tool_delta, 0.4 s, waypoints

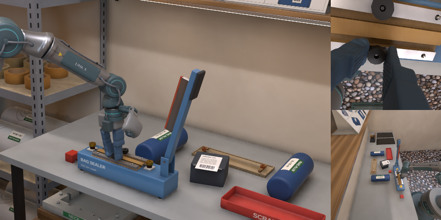R -130 757 1595, 9 99 -8, 76 -12 -64, 25. Base. Camera 854, 1 34 94, 100 -4 0

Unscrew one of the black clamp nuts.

R500500500500500494476 B500500500
